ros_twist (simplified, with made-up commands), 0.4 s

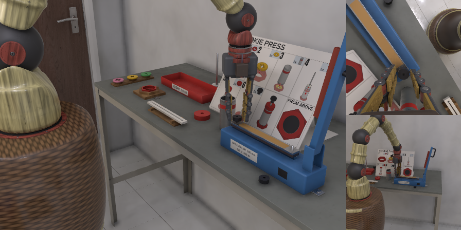R 594 -127 929, 0 0 -100, -88 47 0, 33. Base. Camera -62 -942 1385, 43 81 -40, 87 -49 -3

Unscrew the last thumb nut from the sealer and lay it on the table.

twist: {linear: {x: -0.001, y: 0.001, z: -0.001}, angular: {x: 0.00, y: 0.00, z: -1.86}}
gripper: {position: 0.017}
cmd_vel: {linear: {x: 0.000, y: 0.000}, angular: {z: 0.000}}
